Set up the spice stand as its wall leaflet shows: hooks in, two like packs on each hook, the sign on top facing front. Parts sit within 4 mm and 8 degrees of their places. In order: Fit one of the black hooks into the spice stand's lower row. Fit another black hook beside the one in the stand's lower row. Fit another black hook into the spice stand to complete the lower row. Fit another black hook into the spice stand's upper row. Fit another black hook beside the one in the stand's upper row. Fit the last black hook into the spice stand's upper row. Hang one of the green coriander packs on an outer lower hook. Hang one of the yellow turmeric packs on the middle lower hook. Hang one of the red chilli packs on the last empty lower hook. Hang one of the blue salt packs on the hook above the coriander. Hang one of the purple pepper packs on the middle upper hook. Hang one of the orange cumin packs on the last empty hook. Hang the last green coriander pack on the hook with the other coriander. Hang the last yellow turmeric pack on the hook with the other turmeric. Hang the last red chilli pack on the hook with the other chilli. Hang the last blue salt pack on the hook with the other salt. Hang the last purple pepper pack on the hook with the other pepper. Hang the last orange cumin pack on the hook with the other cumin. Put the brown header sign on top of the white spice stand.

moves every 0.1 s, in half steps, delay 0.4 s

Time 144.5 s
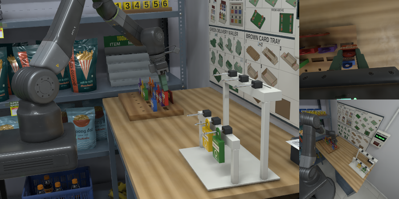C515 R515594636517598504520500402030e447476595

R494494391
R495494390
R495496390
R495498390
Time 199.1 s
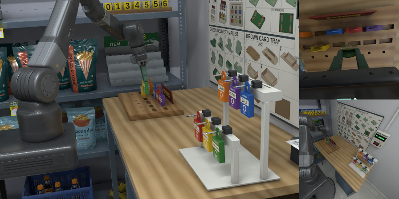C515 R495590671517598504520501402030e436480610

R511492389
R512494391
R513496390
R512498389
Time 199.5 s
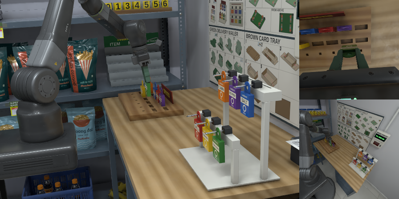C515 R497587647517598504520501402030e435471596

R512498389
R513498390
R513500390
R513500390
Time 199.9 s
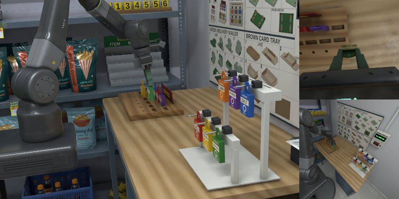C515 R500586623517598504520501402030e435465583

R513500390
R513500390
R515502390
R516502391
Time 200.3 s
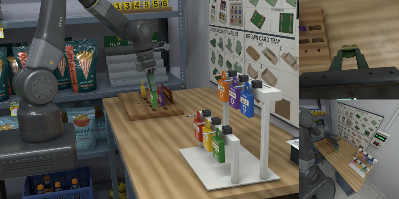C515 R503586599517598504520501402030e434462572

R516504391497502499500
R516504391
R518504390
R518504390
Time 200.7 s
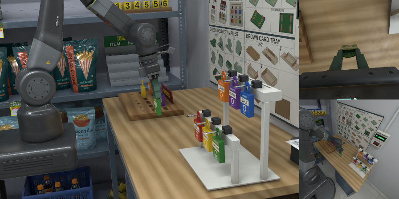C515 R507587575517598504520501402030e435461563

R519504392
R519504392
R520504391
R521506393
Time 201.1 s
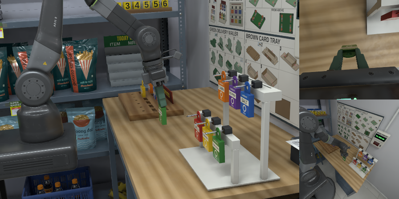C515 R510588551517598504519500402030e439461555

R524506394
R524506394
R526506393
R528506394
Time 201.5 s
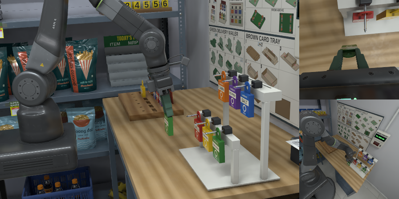C515 R514589528517598504519500402030e445463546

R535506398500502500500
R539506407
R538504434
R533502461
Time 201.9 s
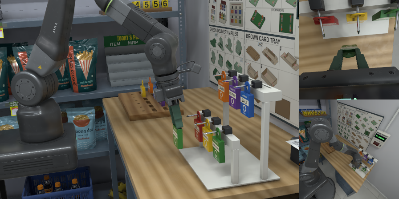C515 R520591504517598504519500402030e453468535

R519498485
hold
hold
hold
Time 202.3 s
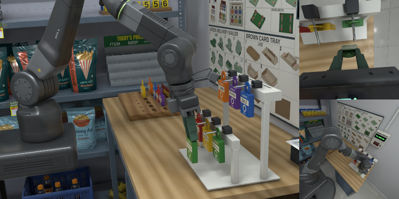C515 R528592484517598504519501402030e461475524

hold
hold
R497500503
R498500505
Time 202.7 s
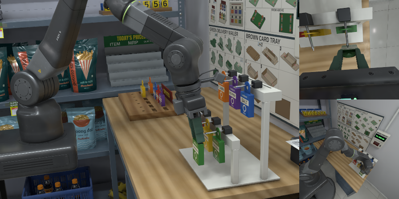C515 R531592482517598504518500402030e463476523

hold
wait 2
R509496505
R522494505
R532496507
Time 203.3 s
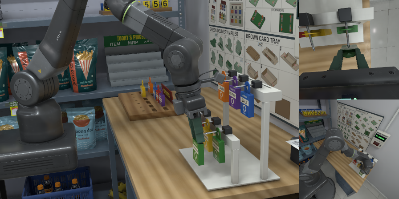C515 R531593483517598504518500402030e463476523

R535498508500498500500
R528502507
R518504505
hold
hold
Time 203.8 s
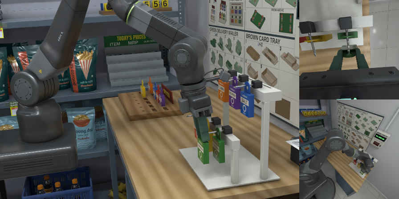C515 R536592483517598504518500402030e465478524

hold
hold
R499498503500500500517
hold
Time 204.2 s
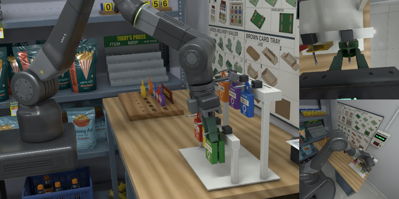C515 R540593484517599504519500402030e468480524

hold
hold
hold
hold
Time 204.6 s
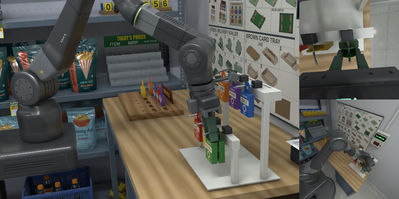C515 R540593484517598504519501402030e468480524

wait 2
R496478500
R494458501
R491454504
R491460513
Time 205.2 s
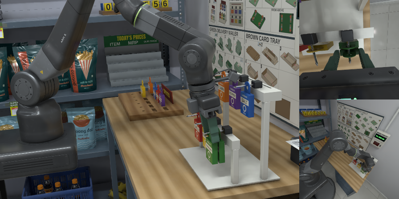C515 R540593484517599504519501402047e468480524

R487460534
R481456559
R476460582
R474468596
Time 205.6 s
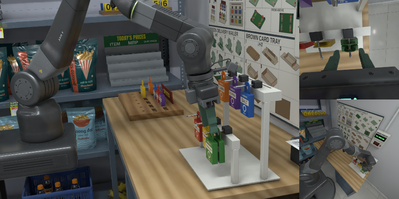C515 R539585485517598504519500402047e465477525

R473476603
R472482606
R473486605
R473488605
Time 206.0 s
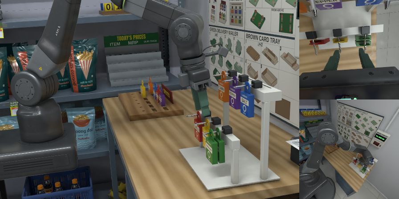C515 R535577499517598503519500402047e457471532

R474490607
R474490607
R473492605
R473494605
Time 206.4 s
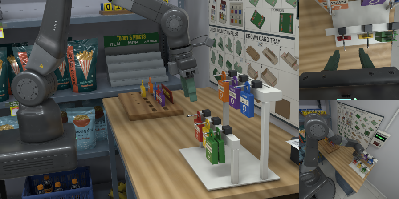C515 R530574522517598503519500402047e448465543

R474496607
R474496607
R473496605
R473500605
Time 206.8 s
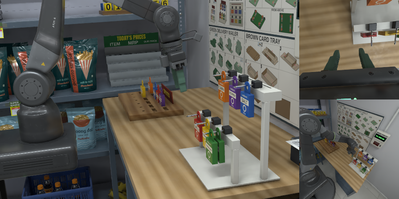C515 R525572545517598503519500402047e440461551

R475500604
R476500606
R476502606
R475502604
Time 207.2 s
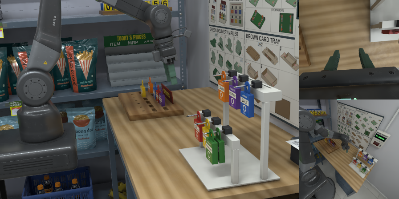C515 R519571568517598503519500402047e435460558

R475502604500498500500
R475504604
R475506604
R477506603
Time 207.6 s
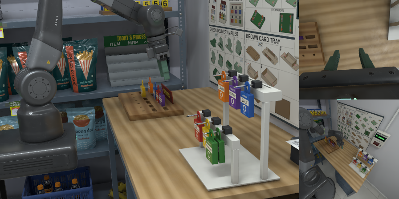C515 R514572592517598503519500402047e433460565

R475506604
R475508604
R477508603
R477508603
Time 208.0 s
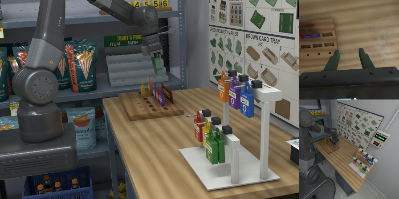C515 R509573615517598503520499402047e433462574

R477510603
R476512601
R476514601
R474514602
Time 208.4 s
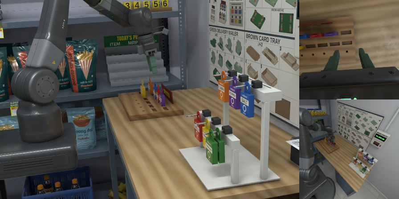C515 R504575638517598503520499402047e434466585

R476516601
R476520601
R477524599
R477528599
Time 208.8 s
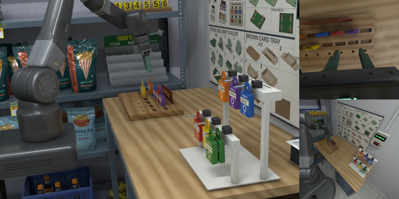C515 R499578661517599503520499402047e435472599

R477534594
R479542584
R486542559
R491536533
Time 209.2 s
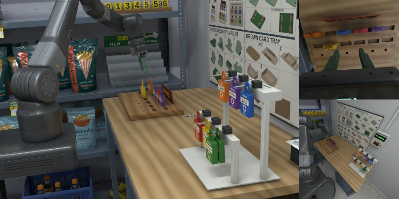C515 R494583684517599503520499402047e435482614

R496520511
hold
hold
hold
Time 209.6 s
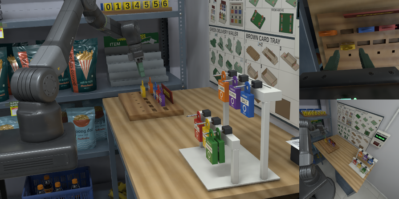C515 R490592700517599503520499402047e435495627

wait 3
R499496494
hold
R498498496
hold
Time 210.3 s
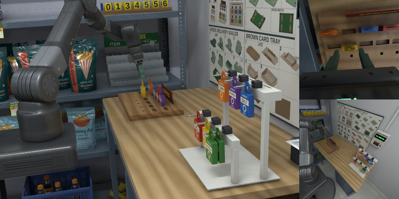C515 R490594701517599503520500402047e435497628

hold
R499510498
R499522498
R499534498
R499538498
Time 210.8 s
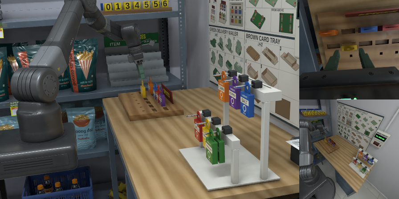C515 R490594701517599503520500402047e435496628

R499534498
R499524498
R499510498
hold
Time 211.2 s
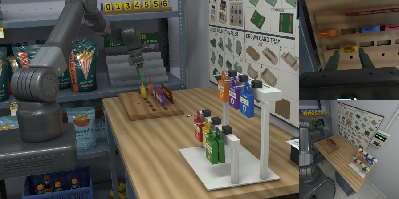C515 R490599701517599503520500402047e436498630

hold
R498498496502500499460
R498498496502500499460
R499496498500500500460
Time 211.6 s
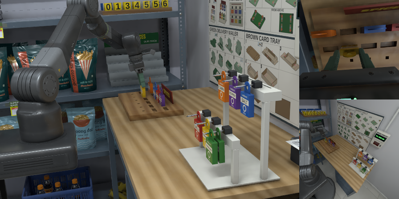C515 R490605701517599503520500402047e436501631

hold
R499498498500500500466
hold
hold
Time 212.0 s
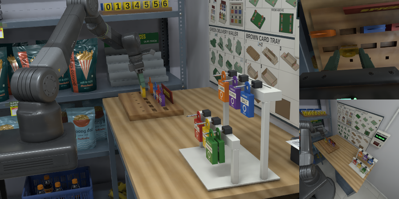C515 R490604701517598504520500402044e436501631

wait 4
R499480498
R498460496
R498454492
R499460483
R503460459
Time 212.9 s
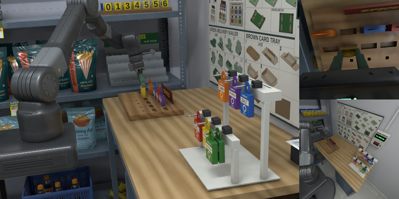C515 R490604701517598504520500402030e436501631

R507460433
R509464410
R508474397
R510480392
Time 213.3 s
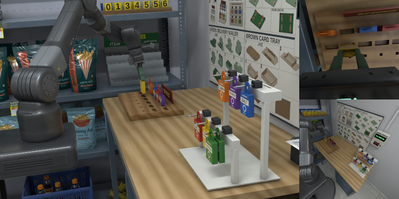C515 R490595698517598504520500402030e435496628

R510484392
R510488392
R511492389
R511494389
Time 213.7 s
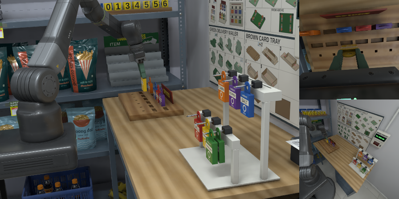C515 R492589679517598504520501402030e435484615

R512494391
R512494391
R512496391
R512498391
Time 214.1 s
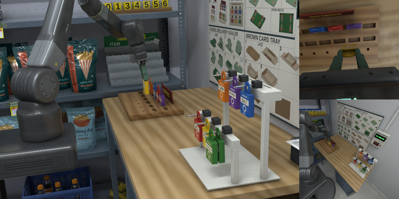C515 R495587655517598504520501402030e435474601

R512498393
R512498393
R513500390
R513502390
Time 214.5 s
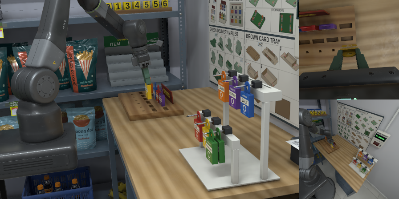C515 R498586631517598504520501402030e434467588

R514502392
R514502392
R514500392
R514502392
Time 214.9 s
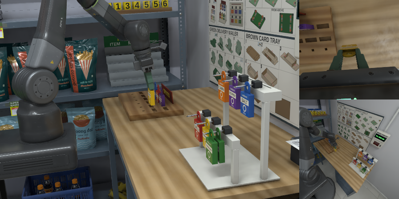C515 R501586608517598504520501402030e434463577

R517504393
R517504393
R517504393
R519504392
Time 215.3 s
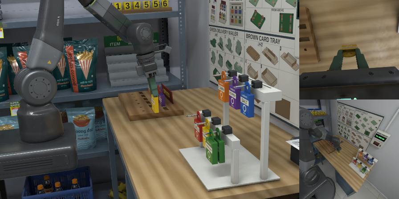C515 R504587584517598504520501402030e434461567

R519504394
R519504394
R521504393
R524506394
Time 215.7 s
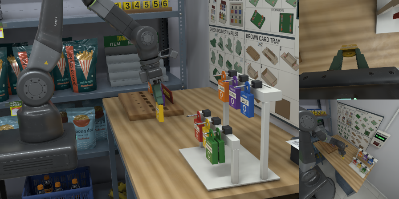C515 R508588561517598504520501402030e437461559

R525506396
R525506396
R529506396
R535508400
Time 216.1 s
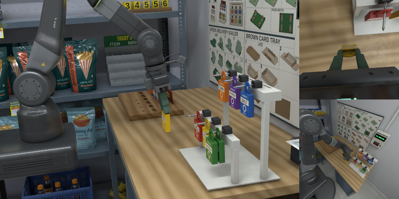C515 R512589537517598504520501402030e442462551

R540506409499502498500
R538504434
R533502461
R519500485
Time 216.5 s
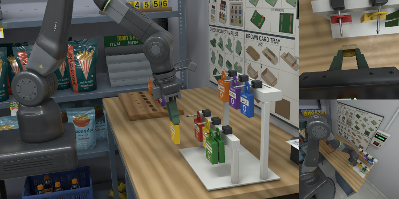C515 R519591515517598504520501402030e450465541

hold
hold
hold
hold
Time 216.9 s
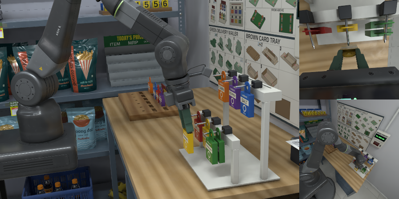C515 R527592502517598504519501402030e457470534

hold
R497498503
R498498505
hold
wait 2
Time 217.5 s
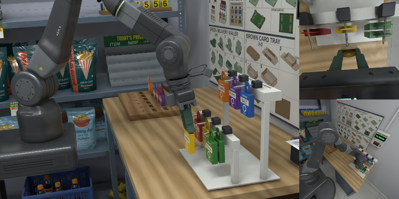C515 R527592502518598504519500402030e458471533

R509496505
R523496507499502503500
R531498510
R533500509
R528502507
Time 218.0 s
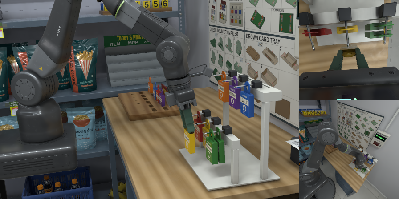C515 R527592502518598504519500402030e458471534

R518504505
R508502503
hold
R496498502
